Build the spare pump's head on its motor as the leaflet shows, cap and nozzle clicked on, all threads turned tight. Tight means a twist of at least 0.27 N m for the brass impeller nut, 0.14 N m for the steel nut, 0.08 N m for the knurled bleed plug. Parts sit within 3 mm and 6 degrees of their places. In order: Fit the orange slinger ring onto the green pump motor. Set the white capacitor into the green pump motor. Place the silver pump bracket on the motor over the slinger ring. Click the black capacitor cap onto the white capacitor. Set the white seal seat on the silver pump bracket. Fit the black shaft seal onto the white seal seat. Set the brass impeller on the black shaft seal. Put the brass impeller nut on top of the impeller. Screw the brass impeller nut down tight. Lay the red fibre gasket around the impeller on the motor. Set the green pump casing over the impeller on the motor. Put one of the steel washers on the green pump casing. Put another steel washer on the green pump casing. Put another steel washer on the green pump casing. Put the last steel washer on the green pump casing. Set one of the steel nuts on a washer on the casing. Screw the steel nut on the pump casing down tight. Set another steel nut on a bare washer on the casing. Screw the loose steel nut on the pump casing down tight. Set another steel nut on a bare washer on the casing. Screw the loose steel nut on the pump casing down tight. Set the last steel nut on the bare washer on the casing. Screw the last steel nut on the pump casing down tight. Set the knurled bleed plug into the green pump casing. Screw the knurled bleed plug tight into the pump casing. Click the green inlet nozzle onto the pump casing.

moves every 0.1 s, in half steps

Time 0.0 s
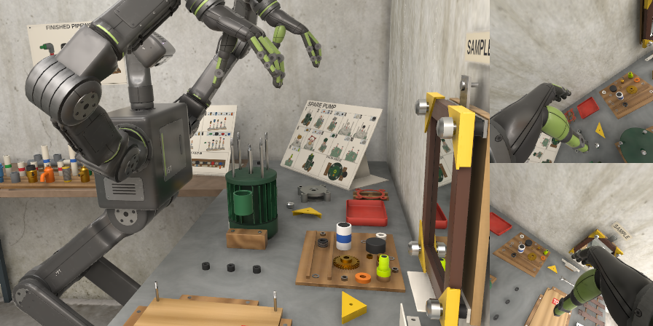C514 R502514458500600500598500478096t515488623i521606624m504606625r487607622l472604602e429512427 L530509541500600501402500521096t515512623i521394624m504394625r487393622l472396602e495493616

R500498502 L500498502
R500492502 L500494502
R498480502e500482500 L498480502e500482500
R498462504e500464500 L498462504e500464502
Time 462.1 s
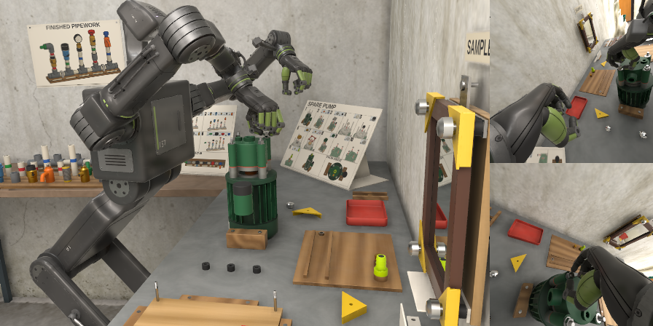C514 R512557535499600499588500453007t517531606i518563608m507543573r490541563l478539559e472493474 L536536595491597477443514581008t518470606i518436608m506456574r490460566l478461560e488533676

R502498498500384500500r500500502
R502500500500386500500r500500502
R500498500502394498500m500500501e478568419
R500498500502402500500r500499501
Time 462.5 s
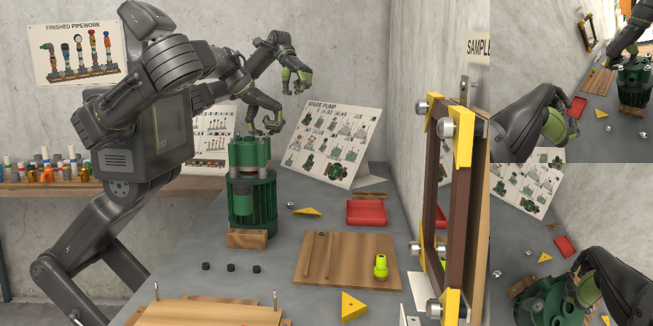C514 R512557535499600498594501534007t517531606i518563608m507543574r490541565l479539560e467506454 L536536595491597477443514581008t518470606i518436608m506456574r490460566l478461560e488533676

R502498500502412500500r500499501
R502500500502426500500
R500498498500436500500
R498498498500440500500
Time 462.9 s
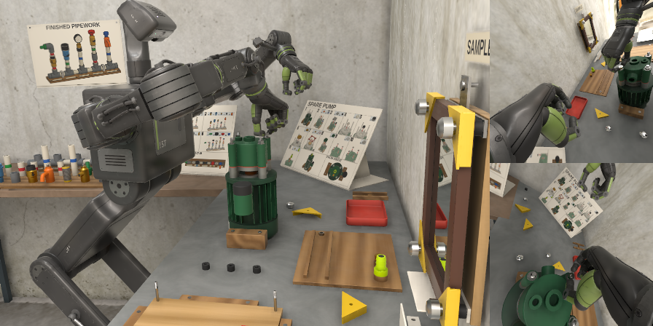C514 R513557536499600499560502580007t517531606i518563608m507543574r490540566l479539560e467518448 L537536595491597477443514581008t518470606i518436608m506456574r490460566l478461560e488533676

R498500500500440500500e518534507
R498500500500438498500
R498498500500438498500
R498498500500440500500
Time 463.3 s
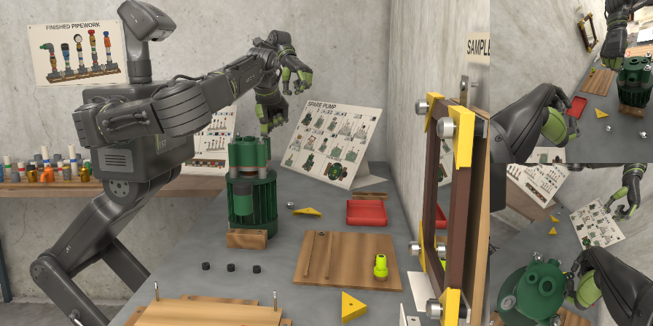C514 R513558536500600499519501598007t517531606i518563608m507543574r490540566l479539560e472525451 L537536595491597477443514581008t518470606i518436608m506456574r490460566l478461560e488533676

R498498500500432500500
R496498500500408498500e547522560
R496500502500388498500e552506579
R496500502498380500500
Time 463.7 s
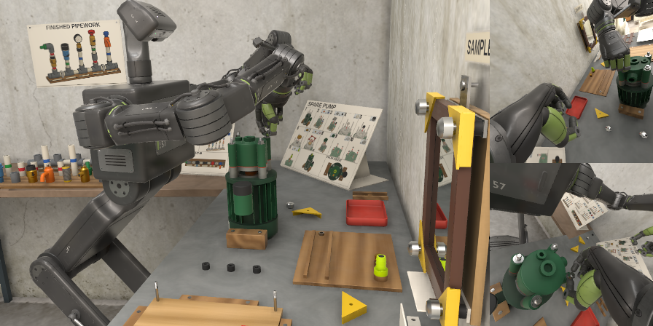C514 R513558536500600500456500590007t517531606i518563608m507543574r490540566l479539560e481530462 L537536595491597477443514581008t518470606i518436608m506456574r490460566l478461560e488533676

R494498502498378500500t500505500i500495500e548478606
R494498502500380498500e531448598
R494498498500398498500i500495500e516444579
R496498498498444500500t500498500i500497500
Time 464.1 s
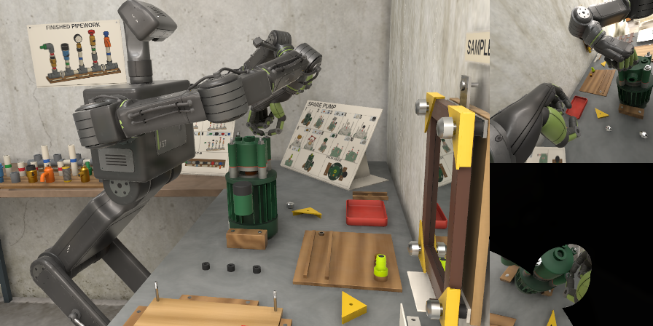C514 R512557537499600500406499534002t518534607i518560608m507543574r490540566l479539560e488522481 L537536595491597477443514581008t518470606i518436608m506456574r490460566l478461560e488533676

R498498498498500500500t500500498i500497498m500500499
R498500496498562498500t500504497i501495497m500500497r500500497l500500498e483490453
R500500494498604498500t501508496i502494496l501500497
R502498494500620498500t501507497i501494497m500500497r500500497e457486402
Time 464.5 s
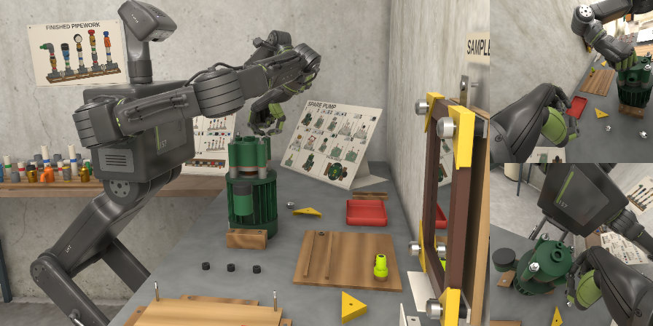C514 R512557537500600499417500556002t517534605i519558608m507543572r490540564l479539558e485521474 L537537595491597477443514581008t518470606i518436608m506456574r490460566l478461560e488533676

R500498496500622500500t501507497i501493496m500500497r500500497l501501497
R498496496502622500500m500500497r500500497e435468409
R498496496502612498500m500500497l500500498
R498496496502590498500t502506498m500500497r500500497l500500498
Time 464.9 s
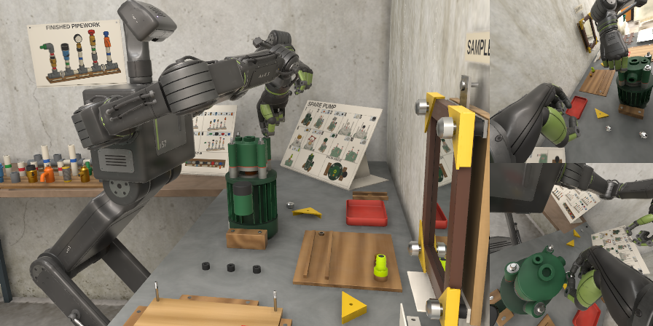C514 R513558536499600498490502599000t517535605i518558608m507543568r490540561l479540555e472514455 L536536595491597477443514581008t518470606i518436608m506456574r490460566l478461560e488533676

R498496498502570500500
R498496498502564500500m500500497r500501497l500501498e459448484
R496496498502562498500
R496496498500560498500
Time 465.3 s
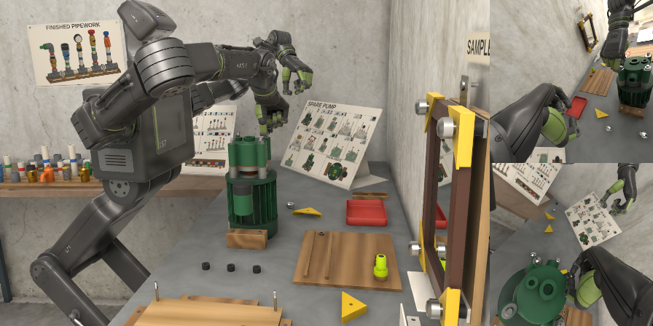C514 R513558536499600499538501592001t517535605i518558608m507543565r490540558l479540553e463504451 L537536595491597477443514581008t518470606i518436608m506456574r490460566l478461560e488533676

R496496498500560500500m500501498r500501499l500501498e461428518
R496496498500560500500
R496498498500562498500
R494498498500570498500m500501499r499501499l500501499e458406570
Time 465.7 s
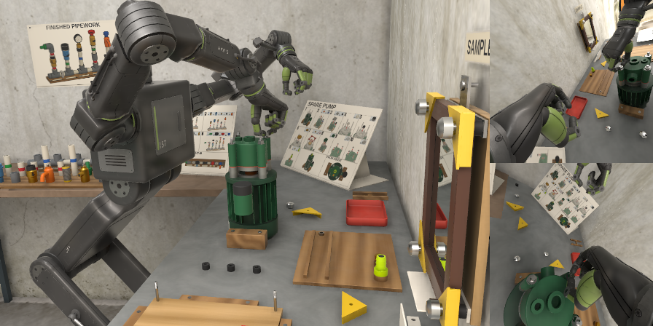C514 R513558535499600499571502570001t517535605i518558608m507544563r490541557l478541551e456488458 L537536595491597477443514581008t518470606i518436608m506456574r490460566l478461560e488533676

R494498498500578500500
R494498498500584500500
R494498498500594500500e485444599
R494498498500604500500e522482577
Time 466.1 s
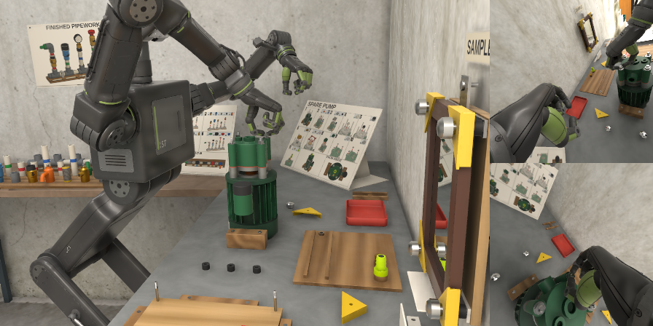C514 R513557535499600499598501519001t517535605i518558608m507545563r490542556l478542551e449472477 L537536595491597477443514581008t518470606i518436608m506456574r490460566l478461560e488533676

R496498498500612500500e552510565
R496498498498618500500e556516579
R496496500498622500500e566530578
R496496502498612500500e579552552
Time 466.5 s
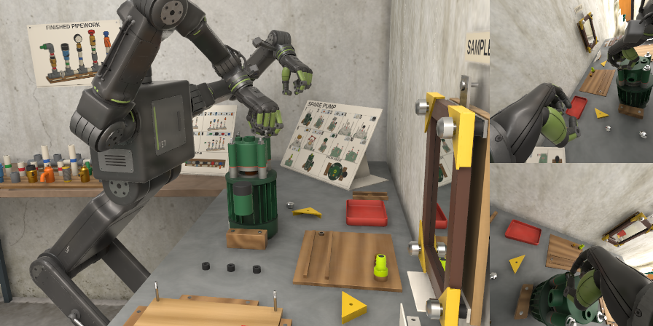C514 R512557535500600499573500432002t517535606i518558608m507545563r490542556l478542551e460475491 L536536595491597477443514581008t518470606i518436608m506456574r490460566l478461560e488533676

R496496500500572500500t502507498i502491496r500501500e559544525
R498496498500528502500
hold
hold
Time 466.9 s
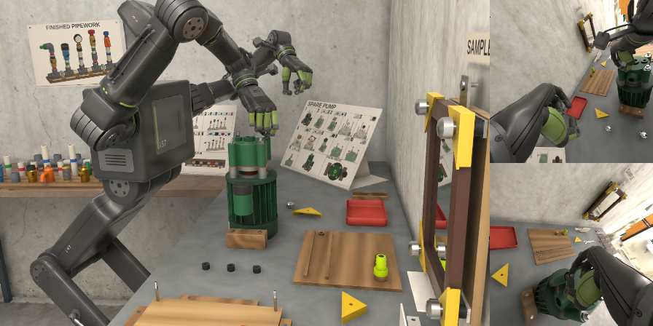C514 R512557535500600499548500412002t518535606i519557609m507545563r490543556l478542551e468481494 L536536595491597477443514581008t518470606i518436608m506456574r490460566l478461560e488533676

R498498500500550500500e543544512
R498498502500592500500t501506498i501494496e573582516
R498498502500570502500t500502499i500498498e555566511
Rt500499500i500501500
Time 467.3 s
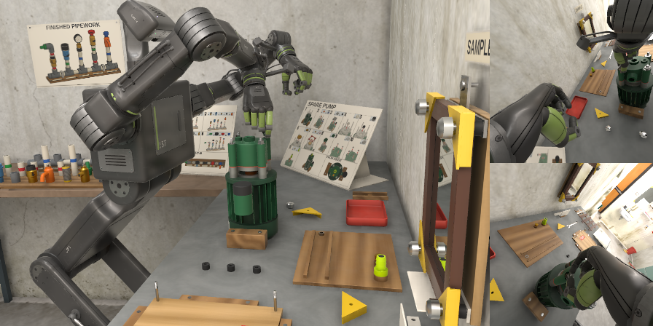C514 R511557536500600499507499400002t517535606i519558609m507545563r490543556l478542551e477492496 L537537595491597477443514581008t518470606i518436608m506456574r490460566l478461560e488533676

Rt501496500i500503500
Rt501495500i500504500
hold
Rt500499500i499503499m500499502r500499502l500499501
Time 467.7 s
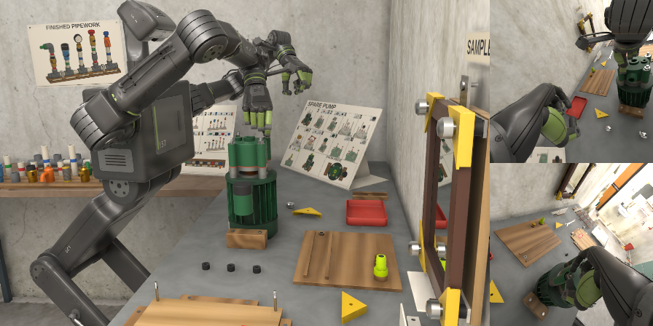C514 R511557536500600499506499400009t518530606i519562609m507545563r490543556l478542551e478492496 L536536595491597477443514581008t518470606i518436608m506456574r490460566l478461560e488533676

Rt500501500m500499506l500499503
Ri499501499r500498506l501498506
Rm500500506r500499504l501499504
R496500496m500500506
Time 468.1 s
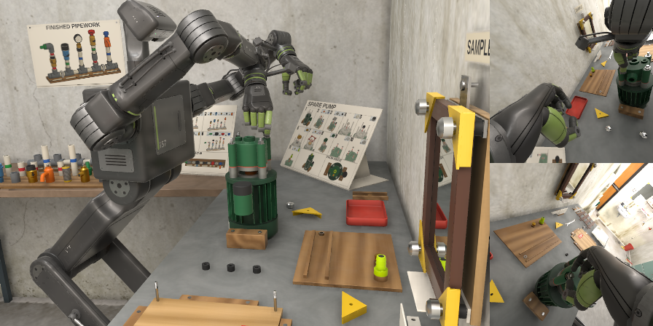C514 R511557536499600499506499400008t518531606i518563608m507544569r490541561l478540555e478492496 L536536595491597477443514581008t518470606i518436608m506456574r490460566l478461560e488533676

Rr500500502l501499503
Rm499500504r500500502
Rr500500502
Rr500500502l500500502
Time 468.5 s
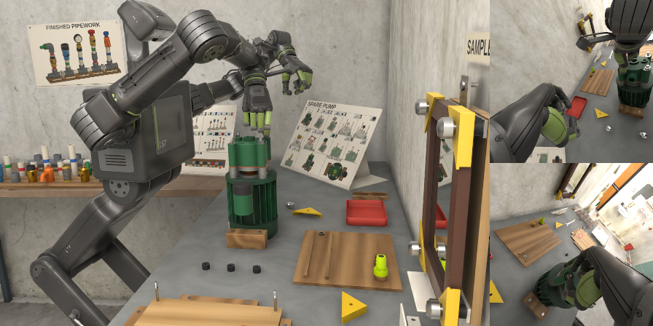C514 R511557536499600499506499400008t518531606i518563608m506544574r490541563l479539558e478492495 L536536595491597477443514581008t518470606i518436608m506456574r490460566l478461560e488533676

R498498498500474500500r500500502
R500498498500428500500i500499500
R500498496500394498500r500499501
R498498496500382498500
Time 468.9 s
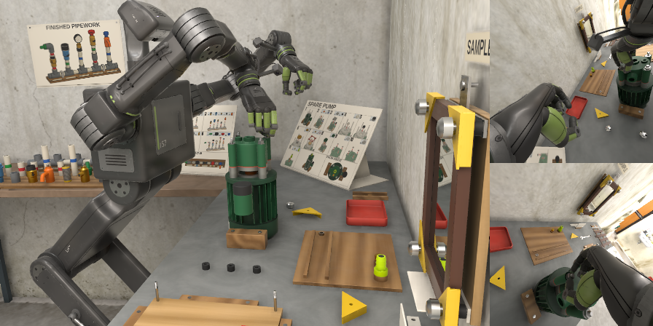C514 R512557536499600499539499408008t518531606i518563608m506544574r490541565l478539559e476492487 L537536595491597477443514581008t518470606i518436608m506456574r490460566l478461560e488533676

R498498496500378500500e475512401
R500498498500380500500
R502498500500380500500
R502500498500384500500e472558397
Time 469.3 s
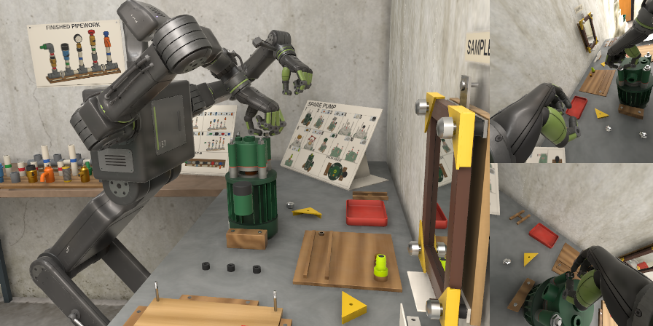C514 R512557535499600499599501484008t518531606i518563608m506544574r490540566l479539559e470498465 L536536595491597477443514581008t518470606i518436608m506456574r490460566l478461560e488533676

R500498498502390500500
R500498500502398500500
R502498500502406500500
R502498500502418500500
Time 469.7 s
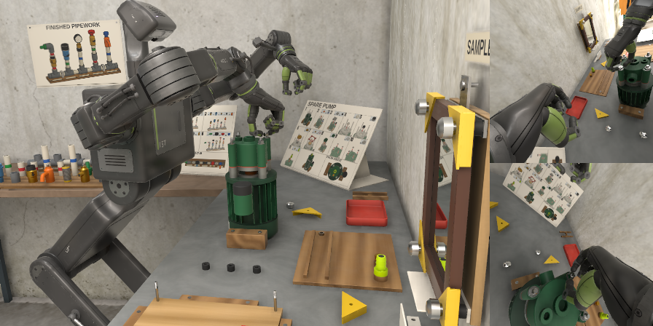C514 R512558535499600498582502557008t518531606i518563608m506544574r490540566l478539560e466511450 L536536595491597477443514581008t518470606i518436608m506456574r490460566l478461560e488533676

R500498500502432500500
R498500500500438500500e510536495
R498500498500440500500
R498498500500440498500
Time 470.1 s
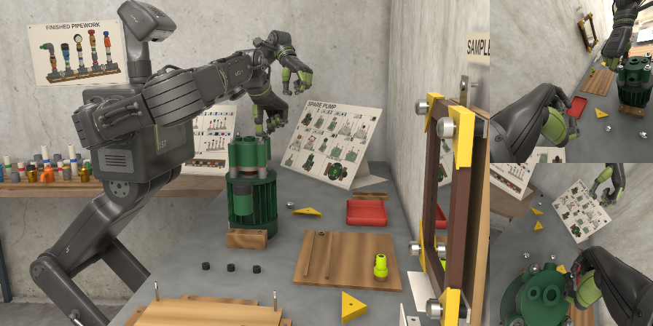C514 R513558536499600499546502589007t518531606i518563608m506544574r490540566l479539560e468520448 L537537595491597477443514581008t518470606i518436608m506456574r490460566l478461560e488533676

R498498500500440498500
R498498500500440500500
R498500500500438500500
R498500500500418500500e543522550
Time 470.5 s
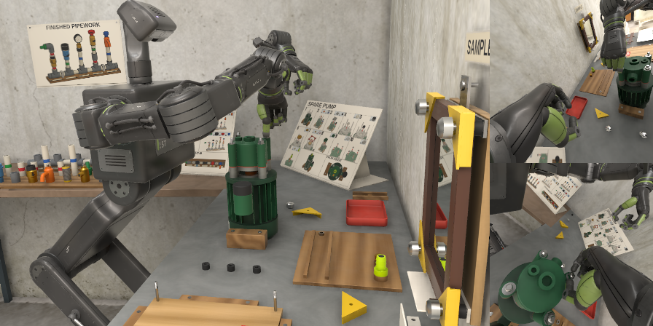C514 R513558536499600499502501600007t518531606i518563608m506544574r490540566l479539560e474528453 L537536595491597477443514581008t518470606i518436608m506456574r490460566l478461560e488533676

R496500500498396500500
R496498502500384498500
R496500502500378498500t500503500i500496500e554494603
R494498502500378500500t500505500i501495500e535452598
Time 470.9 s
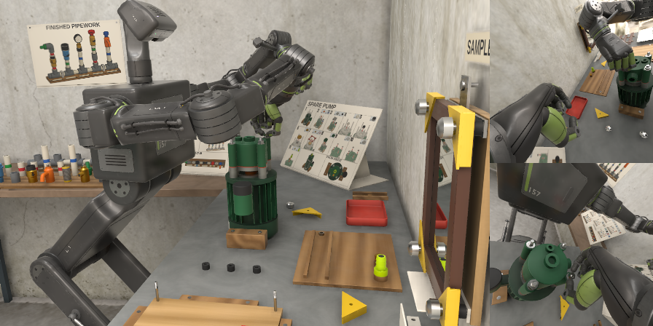C514 R512558537500600500428500569007t518531606i518562608m506544574r490540566l479539560e485530470 L537537595491597477443514581008t518470606i518436608m506456574r490460566l478461560e488533676

R494498500498384498500i501495500e523436593
R494496498498420498500t500499500i501494500e512454565
R496498498498470500500t500499499i500498499
R498500498500534500500t500503497i500496497m500500498r500501499l500500499
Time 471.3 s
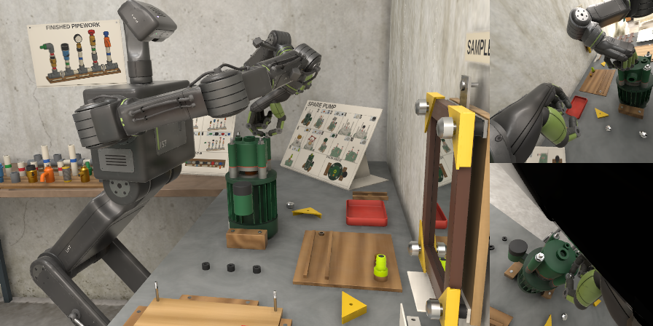C514 R512557537499600500402499519004t518532607i519558609m506544574r490540566l479539560e488522483 L536537595491597477443514581008t518470606i518436608m506456574r490460566l478461560e488533676

R502500496500586498500t500508496i501495495m501500497r500500497l501500497e478496433
R502498494500612498500i501494496
R500496496500620500500t501508497i501493497m500500497r500500497e451482403
R500496496500622500500m500500497r500500497l501500497
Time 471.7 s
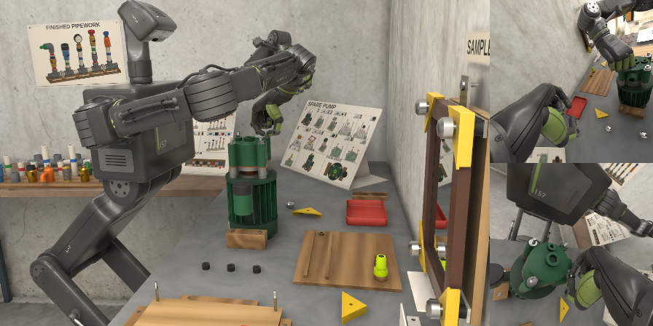C514 R512558537500600499440501580001t517535605i518558607m507544571r490540563l479539557e481520466 L537536595491597477443514581008t518470606i518436608m506456574r490460566l478461560e488533676

R498496496500622500500m500500497e431460416
R498496496502602498500m500500497r500500497
R498498496502578498500m500500497r500501497l500500498
R498498496502566500500e459454478
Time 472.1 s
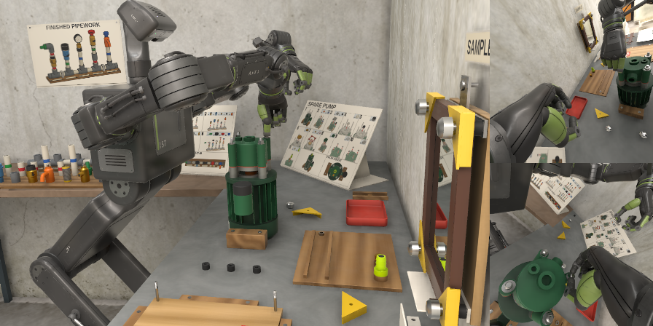C514 R513558536499600498511502599001t517535606i518558608m506544567r490540560l479539554e469512452 L536536595491597477443514581008t518470606i518436608m506456574r490460566l478461560e488533676

R498498496502562500500t502506497i502492495m500500497r500501498l500501498
R496498498500560498500
R496498496500560498500m500500497r500501498e461432512
R496496496500560498500
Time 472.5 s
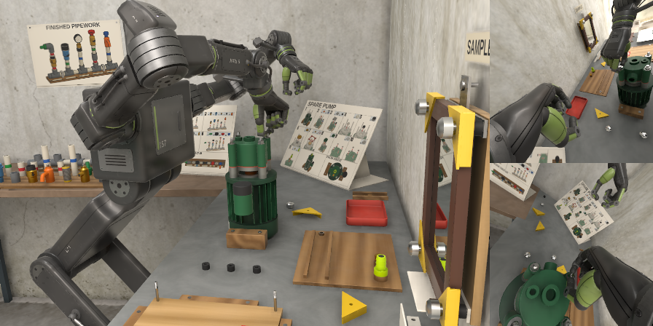C514 R513558536499600499553502585001t518535606i519558608m507544564r490541557l479540552e461500452 L537537595491597477443514581008t518470606i518436608m506456574r490460566l478461560e488533676

R494496498500560498500i501492496m500501498l500501499
R494498498500566500500e461410556
R494498498500574500500r499501499
R494498498498580500500
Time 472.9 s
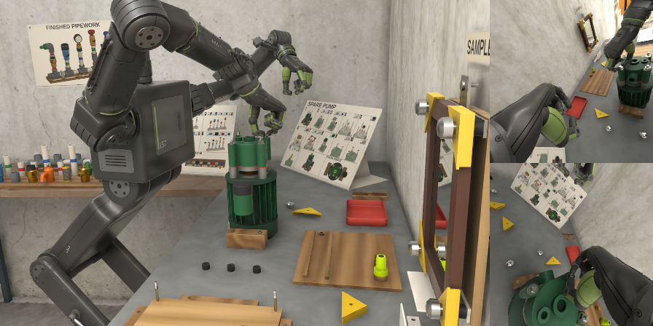C514 R513558535499600499587501549001t518535605i519558608m507545562r490542556l479541551e453482463 L537536595491597477443514581008t518470606i518436608m506456574r490460566l478461560e488533676

R494498498498588500500e476430601
R494498496498598498500e507464584
R494498496498608498500e540498566
R494498498500616498500
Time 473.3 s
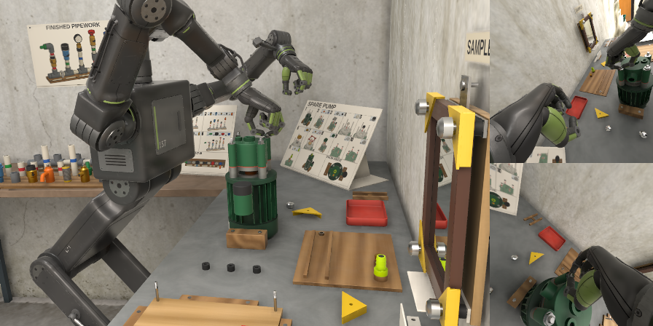C514 R512557535499600500598501480001t518535605i519558608m507545562r490542556l478541551e454474480 L536536595491597477443514581008t518470606i518436608m506456574r490460566l478461560e488533676

R494498500500620498500e540502602
R494496502498620500500e566534574
R494496500498592500500e570548538
R496498498498546500500
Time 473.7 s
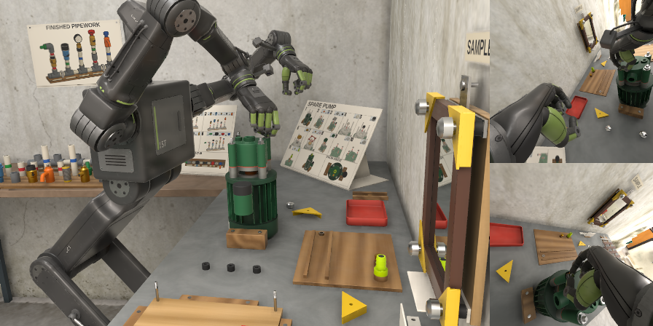C514 R512557535500600499552499415001t518535605i519558609m507545562r490542556l478541551e465479495 L537536595491597477443514581008t518470606i518436608m506456574r490460566l478461560e488533676

hold
hold
hold
R498496500502550500500e544544506
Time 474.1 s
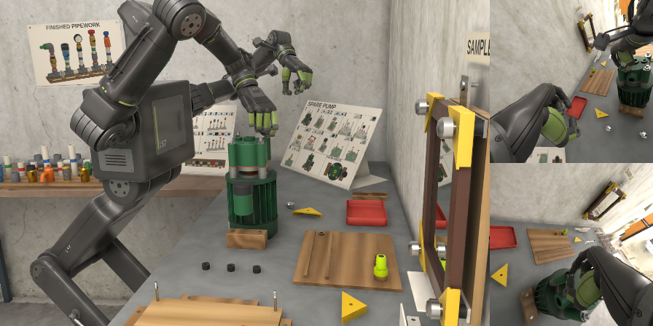C514 R512557535500600499548499412002t518535605i519558608m507545562r490542556l478541551e467479496 L536536595491597477443514581008t518470606i518436608m506456574r490460566l478461560e488533676

R496496502502590500500t500504498i501494496r500501500e577584508
R498498500500568502500t500501499i500498498e558570505
Rt500499500i500501500r500499500e526534501
R496496498t501496500i500503500r500499500
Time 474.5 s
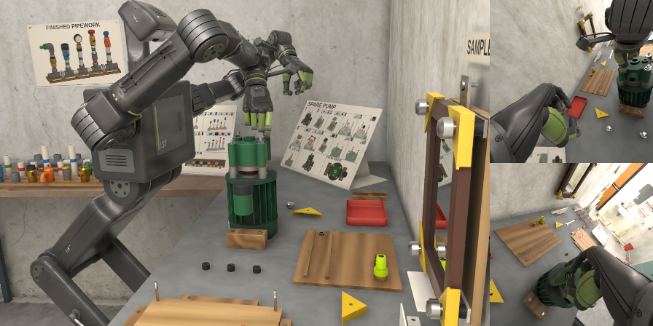C514 R511557536499600499506499400002t518534605i519559609m507545562r490543556l478541551e478492496 L537537595491597477443514581008t518470606i518436608m506456574r490460566l478461560e488533676

Rt501495501i500504500
hold
Rt499500500i500503500m500499503r500500502l500499501
Rt499501500i499501499m500499506l501497503
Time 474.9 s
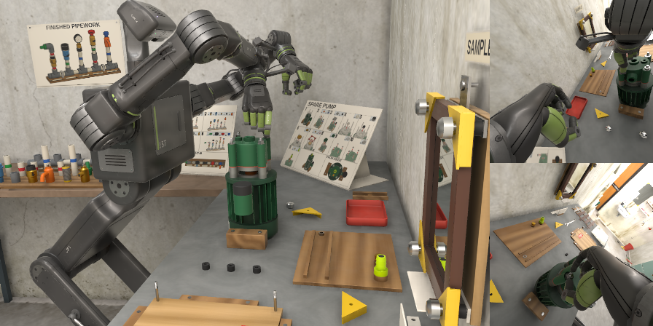C514 R511557536499600499506499400009t519530606i519563609m507545563r490542557l478541551e478492496 L536536595491597477443514581008t518470606i518436608m506456574r490460566l478461560e488533676

Rm500500507r500499506l500498505
R498498498500474500500m500500506r500499504
R498498496500428500500m500500506l500500503
R498498496500394498500r500500502
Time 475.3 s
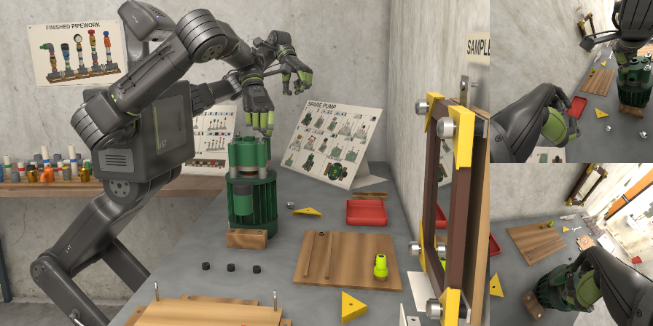C514 R511557536499600499530499405008t518531606i518563608m507544571r490541562l478539556e477492492 L537537595491597477443514581008t518470606i518436608m506456574r490460566l478461560e488533676

R500498494500382498500r500500502l501500502
R500498496500380500500r500500502e477514401
R500500498500380500500m500500501r500500502l501500502
R500498500500382500500r500500502e472544391
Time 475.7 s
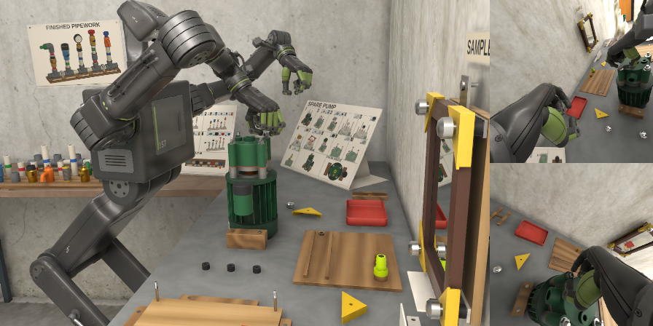C514 R512557535499600499593500462008t518531606i518563608m507544574r490541564l479539558e472495471 L536536595491597477443514581008t518470606i518436608m506456574r490460566l478461560e488533676

R500498498500384500500r500500502
R500498498502388500500e473564409
R502500500502396500500
R502498500502406500500
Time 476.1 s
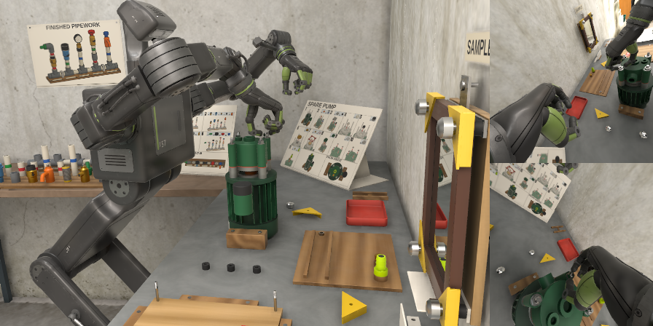C514 R512557535499600498590501543008t518531606i518563608m507544574r490540566l479539559e466508452 L536536595491597477443514581008t518470606i518436608m506456574r490460566l478461560e488533676

R502500500502420500500
R500500500502432500500
R498498500500438500500
R498498498500440500500
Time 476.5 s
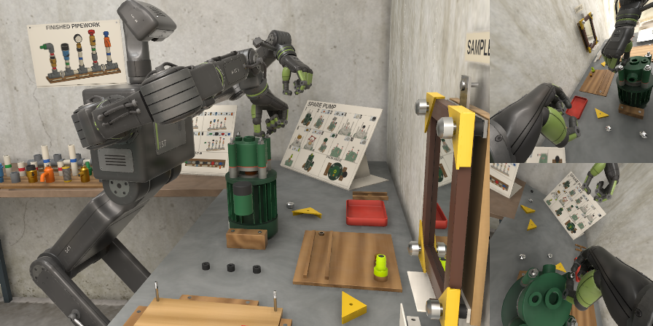C514 R513558536499600499556501583007t518531606i518563608m507544574r490540566l479539559e467519448 L537536595491597477443514581008t518470606i518436608m506456574r490460566l478461560e488533676

R498500500500440500500
R498500500500440498500e523530517
R498498500500438498500
R498498500500438500500
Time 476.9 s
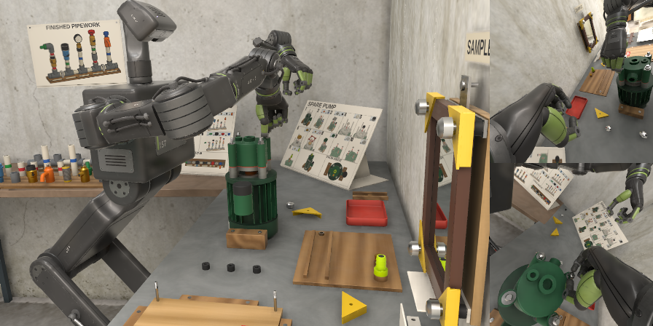C514 R513558536499600499514501599007t518531606i518563608m507544574r490540566l479539559e472526451 L537537595491597477443514581008t518470606i518436608m506456574r490460566l478461560e488533676

R498498500498420500500
R496498502498398498500e552516571
R496498502500382498500
R496500502500380500500t500503500i501497500e549494597
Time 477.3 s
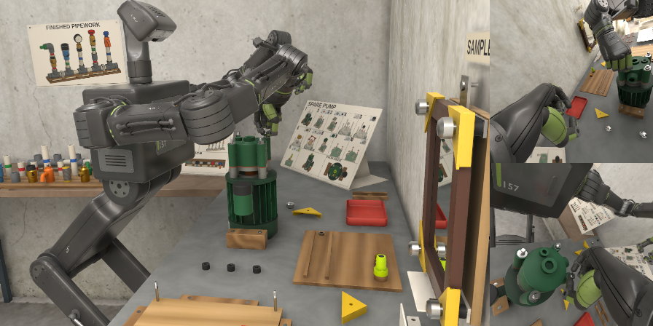C514 R512558536500600499455501589007t518531606i518563608m507544574r490540566l479539559e483531465 L537536595491597477443514581008t518470606i518436608m506456574r490460566l478461560e488533676

R494500502500378500500t500505500i501495500e538456600
R494498500498382498500e523434595
R494496498498422498500t500498500i500495500
Rt500499499i500499499
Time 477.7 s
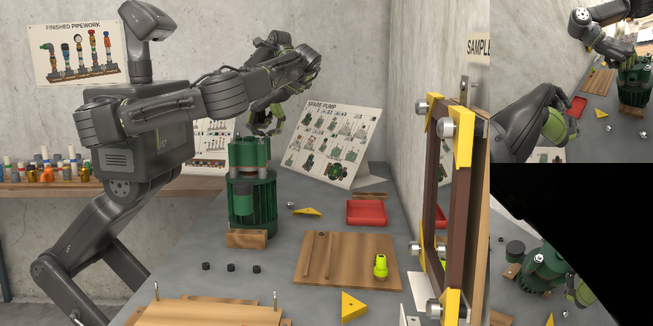C514 R512557537499600500403499525003t518534607i519559608m507544574r490540566l479539559e489522482 L537536595491597477443514581008t518470606i518436608m506456574r490460566l478461560e488533676

R498500496500534500500t499503498i500497498m500500499r500500499l500501499e491494474
R502500496500586500500t500507497i501496497m500500497r500500497l500500498
R502498494498614500500t500507497i501494497l501500497e463488410
R500498496498622500500t501507497i501492496m500500497r500500497l501500497
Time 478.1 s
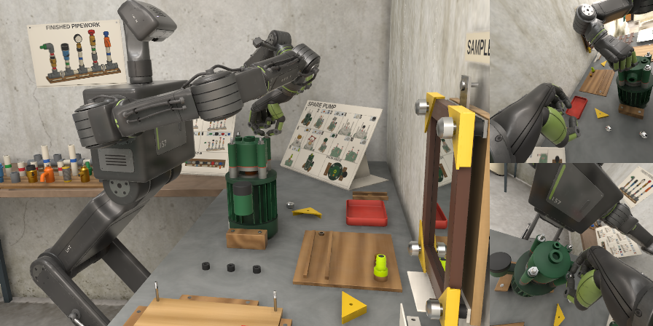C514 R512558537499600499417500556002t517534606i518558607m507544572r490541564l479539558e484521471 L537536595491597477443514581008t518470606i518436608m506456574r490460566l478461560e488533676

R500498494500622498500m500500497r500500497e439476403
R500500494502622498500m500500497r500500497l500500498
R498498494502602500500m500500497r500500497l500500498e439456439
R498498496502580500500m500500497r500500497l500500498
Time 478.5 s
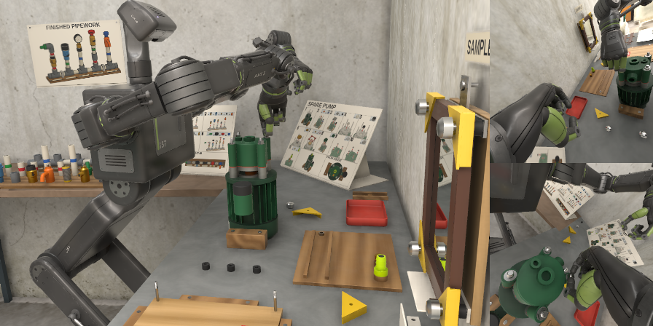C514 R513558536499600499498501600002t517534606i518558608m507544568r490540560l479539554e471514454 L536536595491597477443514581008t518470606i518436608m506456574r490460566l478461560e488533676

R496500496502564500500m500500497l500501498
R496500496502562498500m500500497r500501497l500501498
R496500496500560500500e460438498
R496500496500562500500m500501497l500501499
